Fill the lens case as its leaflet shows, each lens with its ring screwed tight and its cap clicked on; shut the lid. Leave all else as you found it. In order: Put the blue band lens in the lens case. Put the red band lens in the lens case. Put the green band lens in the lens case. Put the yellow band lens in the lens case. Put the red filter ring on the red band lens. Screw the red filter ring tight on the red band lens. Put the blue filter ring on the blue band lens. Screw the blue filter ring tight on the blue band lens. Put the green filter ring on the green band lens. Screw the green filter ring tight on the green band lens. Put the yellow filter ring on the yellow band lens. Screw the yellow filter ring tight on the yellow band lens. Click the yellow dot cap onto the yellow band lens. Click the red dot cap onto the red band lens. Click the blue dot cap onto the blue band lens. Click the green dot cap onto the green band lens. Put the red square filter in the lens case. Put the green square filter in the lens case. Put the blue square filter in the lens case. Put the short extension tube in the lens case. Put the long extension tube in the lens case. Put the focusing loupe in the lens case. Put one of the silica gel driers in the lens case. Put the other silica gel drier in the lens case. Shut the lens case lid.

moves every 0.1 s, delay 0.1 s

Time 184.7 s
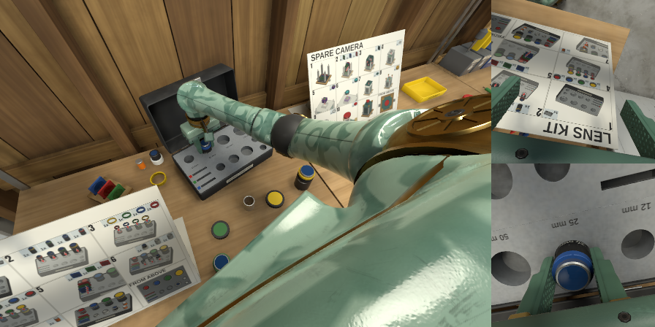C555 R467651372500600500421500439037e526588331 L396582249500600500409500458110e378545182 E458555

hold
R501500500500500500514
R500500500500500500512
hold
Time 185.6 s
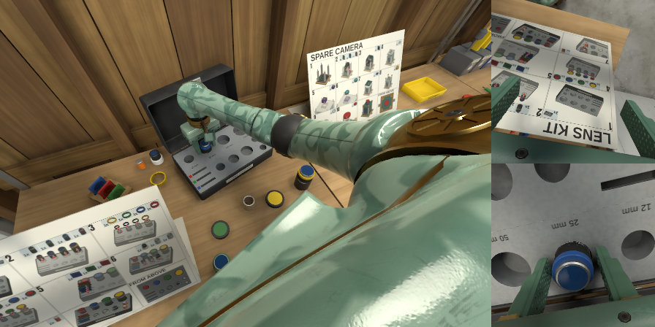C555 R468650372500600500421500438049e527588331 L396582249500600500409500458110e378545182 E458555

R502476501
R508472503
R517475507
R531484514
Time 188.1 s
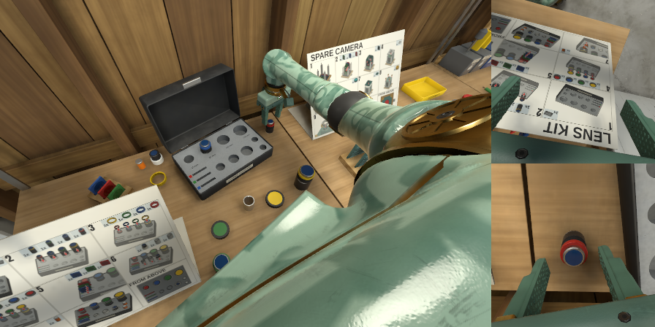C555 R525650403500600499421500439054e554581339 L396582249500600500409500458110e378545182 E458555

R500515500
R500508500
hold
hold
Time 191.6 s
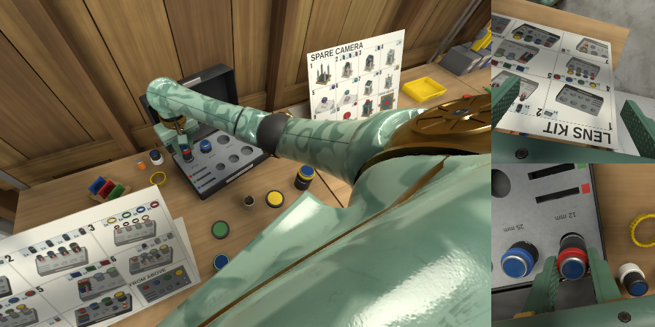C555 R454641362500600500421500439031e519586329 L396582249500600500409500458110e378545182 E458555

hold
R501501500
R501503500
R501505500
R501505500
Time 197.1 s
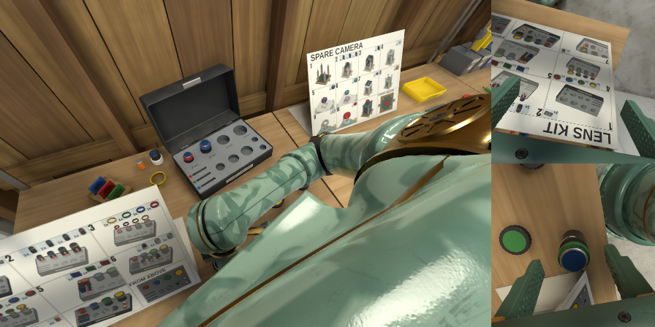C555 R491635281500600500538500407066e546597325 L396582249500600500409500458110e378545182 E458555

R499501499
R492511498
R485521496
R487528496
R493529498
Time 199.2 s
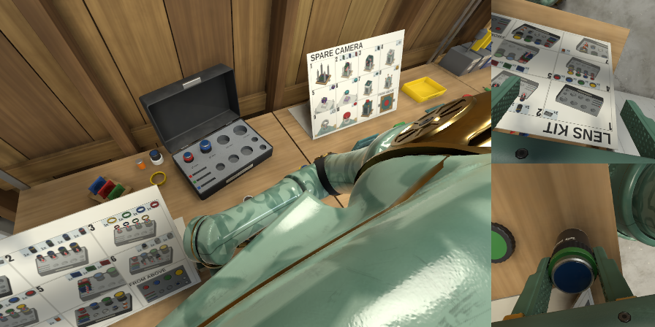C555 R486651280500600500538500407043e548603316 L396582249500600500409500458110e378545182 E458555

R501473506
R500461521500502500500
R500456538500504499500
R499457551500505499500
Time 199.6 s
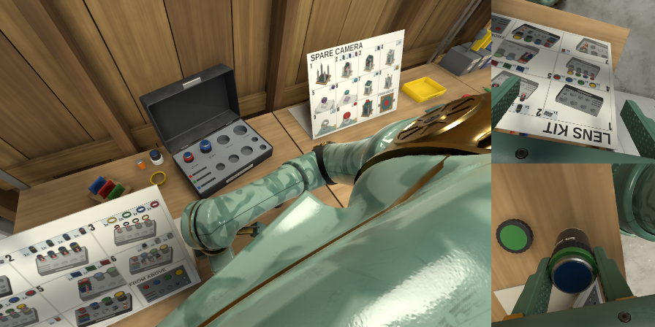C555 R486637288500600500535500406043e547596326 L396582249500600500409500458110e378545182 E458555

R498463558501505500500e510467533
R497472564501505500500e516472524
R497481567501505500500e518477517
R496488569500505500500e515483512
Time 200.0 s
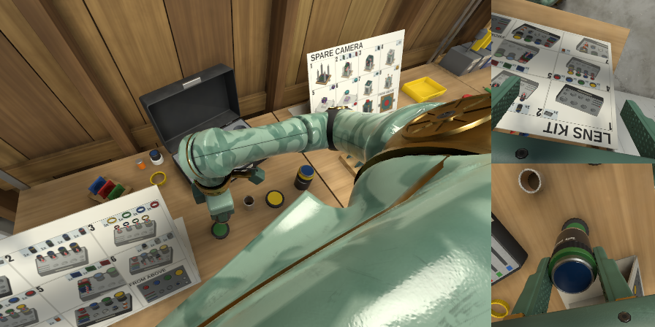C555 R485625314500600500529500404043e553585336 L396582249500600500409500458110e378545182 E458555

R495493570501505500500e510488508
R495495570501505500500e505491506
R495496571501505500500
R496497570501505500500
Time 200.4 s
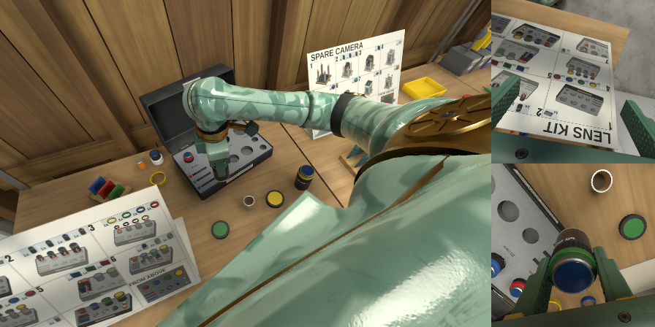C555 R483623343500600499522499402043e555580339 L396582249500600500409500458110e378545182 E458555

R496499570
R495503569502499501500
R495509567502495501500
R497521556501488500500
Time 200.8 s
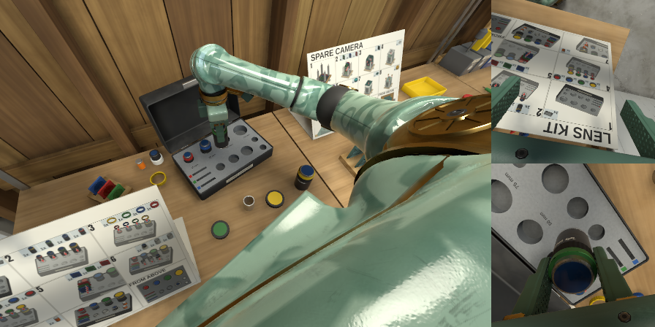C555 R482625371500600499522499403043e547578341 L396582249500600500409500458110e378545182 E458555

R499531542501484500500
R500531524502488500500
R500522510503494500500
R500511501502498500500
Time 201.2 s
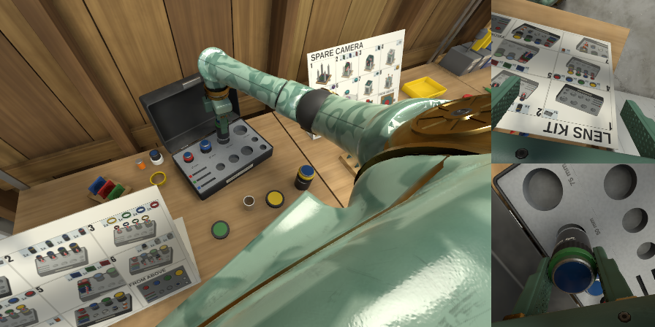C555 R482637383500600499538499407043e539580339 L396582249500600500409500458110e378545182 E458555

hold
hold
hold
hold
R499501499
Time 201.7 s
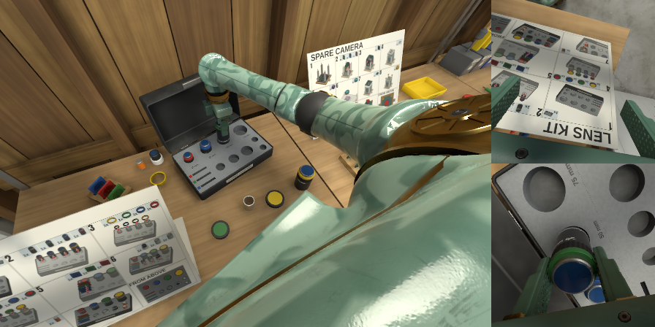C555 R482638383500600500538500408043e539581339 L396582249500600500409500458110e378545182 E458555

R499504499
R499505499
R499505499
R500504499
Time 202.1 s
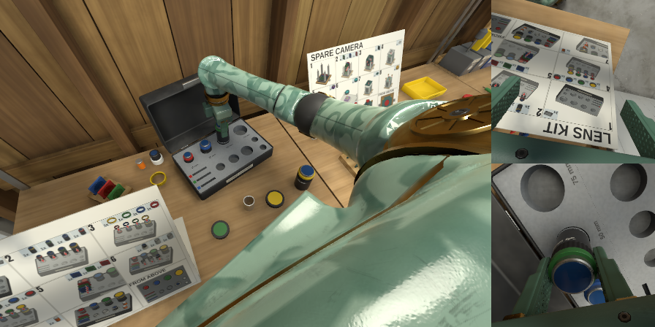C555 R481640383500600500538500407043e538581339 L396582249500600500409500458110e378545182 E458555

R500505499
R500505500
R500505500
R501504500
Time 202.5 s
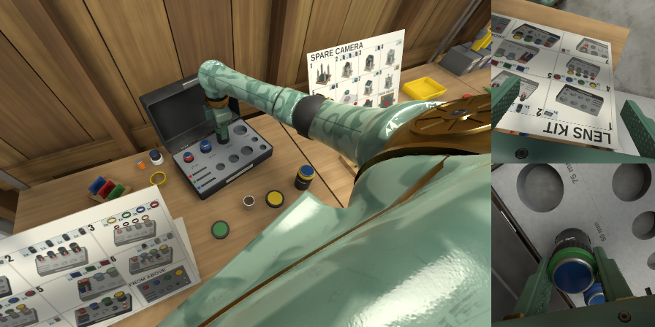C555 R481643383500600500538500407043e538582338 L396582249500600500409500458110e378545182 E458555

R501504499
R500504499
R500505500
R500505500
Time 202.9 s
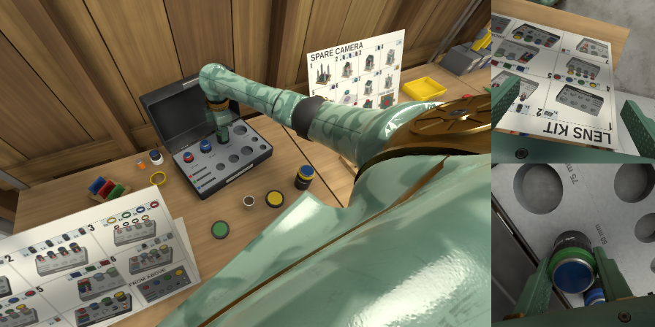C555 R481645383500600500538500407043e537583338 L396582249500600500409500458110e378545182 E458555

R500505500
R500504499
R500504499
R500505500
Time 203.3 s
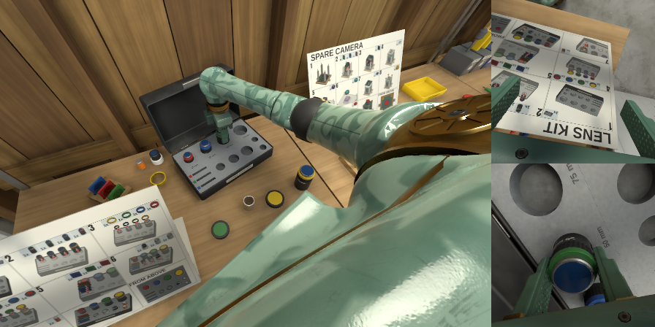C555 R481648383500600500538500407043e537583337 L396582249500600500409500458110e378545182 E458555

R500504500
R500499500
hold
hold
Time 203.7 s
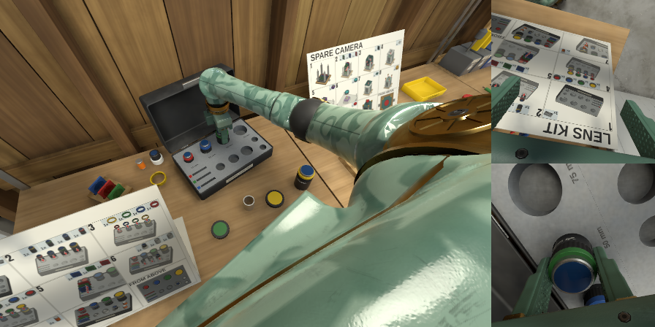C555 R481648383500600500538500408043e537583337 L396582249500600500409500458110e378545182 E458555

hold
hold
hold
R500499500500500500514
R501499500500500500512
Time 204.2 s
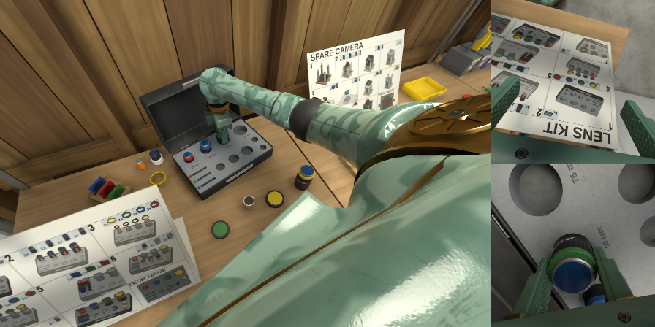C555 R481648383500600500538500408043e536583337 L396582249500600500409500458110e378545182 E458555

hold
R501500499
R500500499
hold
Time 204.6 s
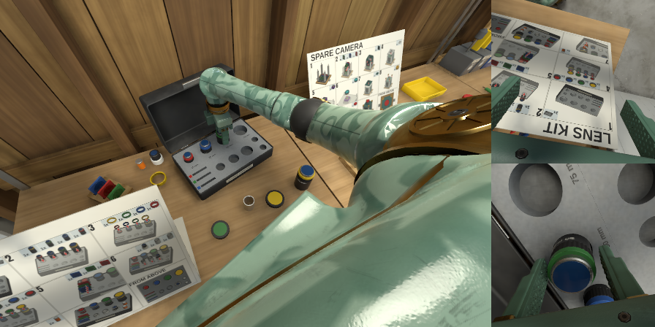C555 R481648383500600500538500408055e537583337 L396582249500600500409500458110e378545182 E458555

R500495500
R500485500
R503475499
R508471495
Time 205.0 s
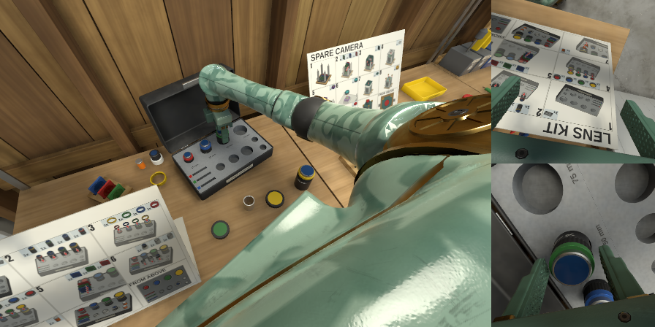C555 R481642383500600500538500408055e539582338 L396582249500600500409500458110e378545182 E458555

R518474490
R532483482
R545491475499500500506
R554493470
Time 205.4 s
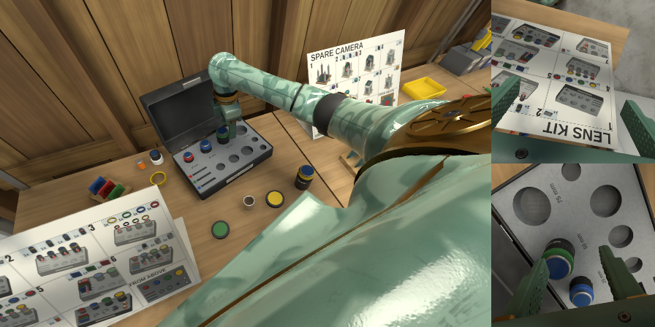C555 R493634376500600501538501408062e555581338 L396582249500600500409500458110e378545182 E458555

R557493468
R558493467
R558493467498500500506
R559493466
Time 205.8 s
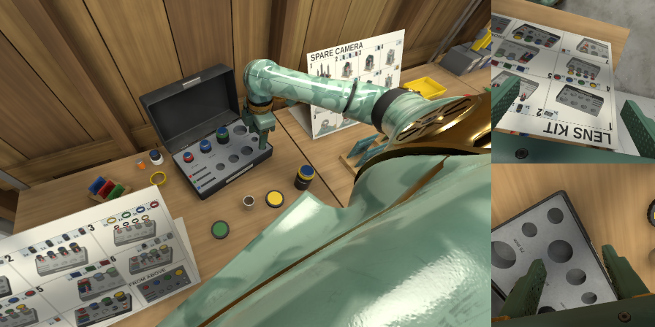C555 R516631363499600501538501407067e583572334 L396582249500600500409500458110e378545182 E458555

R557493467499500499505
R554493469499500499500
R549494471
R545496474
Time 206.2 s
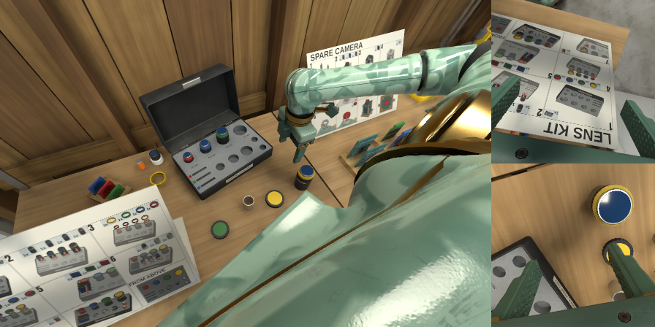C555 R538629351500600501538501407072e599539331 L396582249500600500409500458110e378545182 E458555

R542498476498500500500
R530505484
R515511492
R505511498
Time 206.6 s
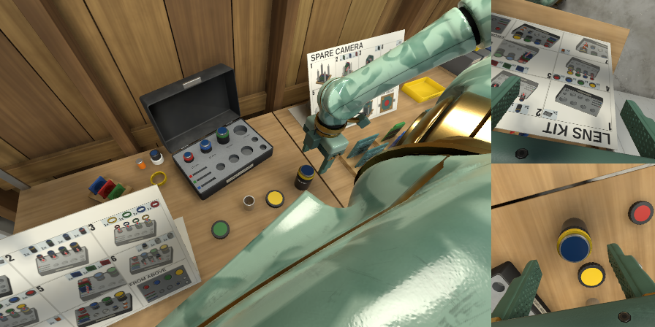C555 R550630344500600500538500407072e597521331 L396582249500600500409500458110e378545182 E458555

hold
R500500500
R500499499
hold
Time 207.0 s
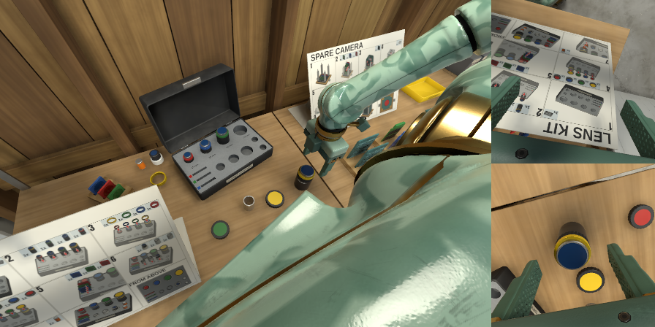C555 R551632344500600500538500407072e597522331 L396582249500600500409500458110e378545182 E458555

hold
R495512499
R490524499
R492530499
R496529500
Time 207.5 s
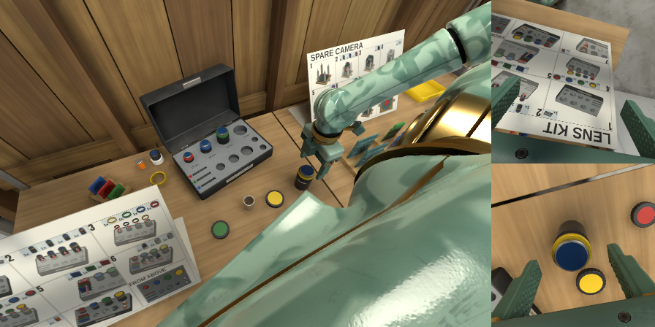C555 R548638343500600499538499407072e599535331 L396582249500600500409500458110e378545182 E458555

R499525499
R499518499
R500510500
R500503500
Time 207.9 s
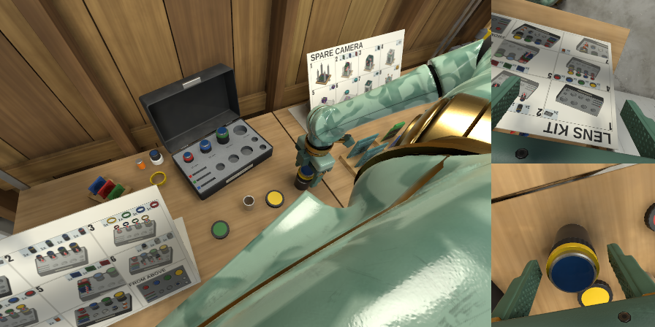C555 R548648343500600499538499407072e600545330 L396582249500600500409500458110e378545182 E458555

hold
R500499500501500500460
R500499500501500500460
R500500500500500500460
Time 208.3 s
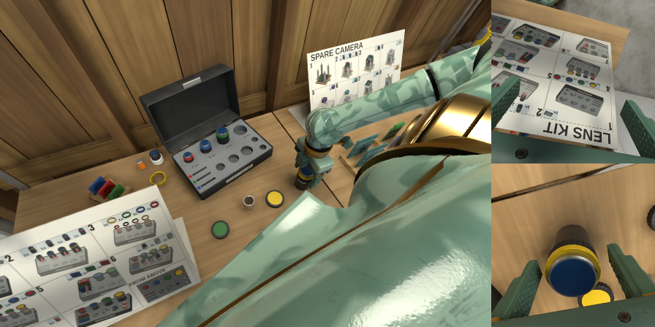C555 R548648343500600500538500407050e600545330 L396582249500600500409500458110e378545182 E458555

R500500499500500500490
R500500499500500500490
R500500500500500500490
hold
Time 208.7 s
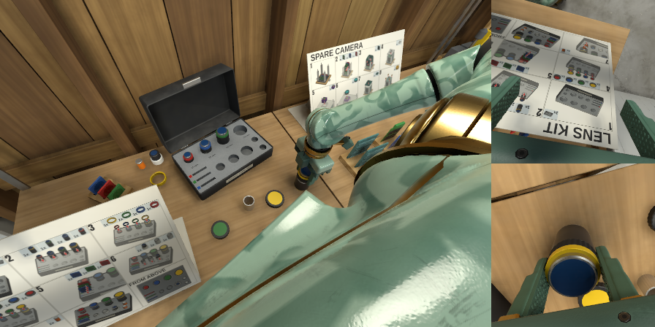C555 R548648343500600500538500407049e600545329 L396582249500600500409500458110e378545182 E458555

hold
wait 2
R500487500
R497472503
R489457511500501500500
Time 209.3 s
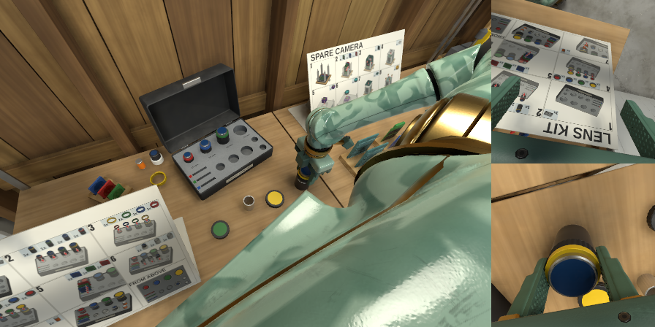C555 R547645343500600500538500407049e600540330 L396582249500600500409500458110e378545182 E458555

R478449520500503500500
R467453532500504500500
R459464540500503500500e494561500
R455477546500503501500
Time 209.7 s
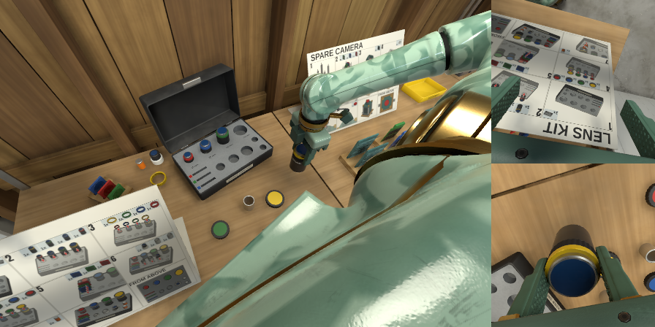C555 R538626353501600500534500406049e599545331 L396582249500600500409500458110e378545182 E458555

R451486549501502501500
R448492550
R446495549
R448500549
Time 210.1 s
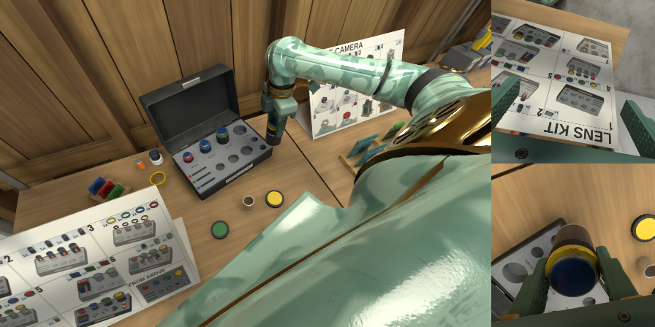C555 R518621373500600499532499405049e576570338 L396582249499600500409499458110e378545182 E458555

R451507548502498501500
R459518541502496501500
R470528530502494500500
R483528517
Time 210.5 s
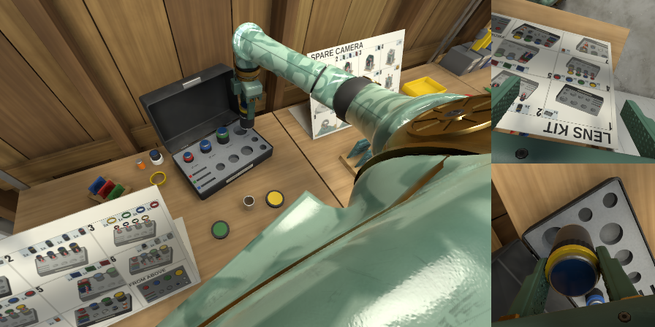C555 R500627391500600499535499406049e551576342 L397582249499600500409499458110e378545182 E458555

R493521507501498500500
R499511502
hold
hold
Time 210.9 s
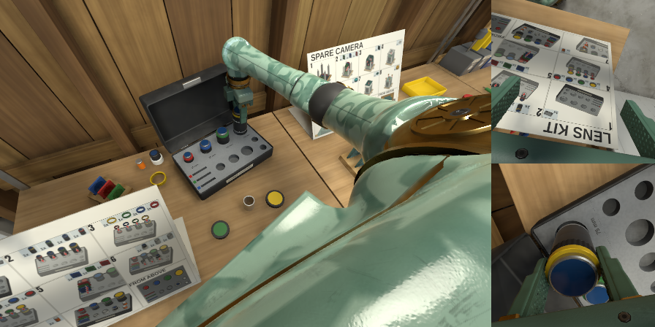C555 R497635394500600500538500407049e546577341 L396582249500600500409500458110e378545182 E458555

R500499499
hold
hold
R500500500
R500502500
